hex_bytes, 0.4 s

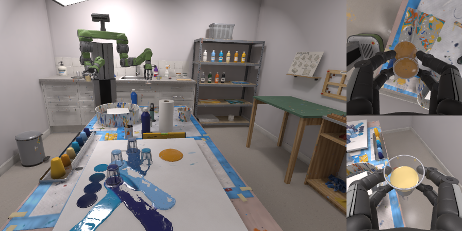R -740 213 1676, -13 50 -86, -99 -1 15, 45, tips 18 -30 146, 18 31 146, -18 29 146, -18 -29 146. L -253 245 1990, 0 100 0, 52 0 -86, 36, tips 19 29 146, 18 -23 146, -18 -20 146, -18 26 146. Base. Camera 559, 1 31 95, 100 -3 0

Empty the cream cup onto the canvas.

80281380B800800800C2B8008008008008008008008008008008008007EB7FD7F8800800800D6C8008008008008008008008008008008008007FC4BC9B6
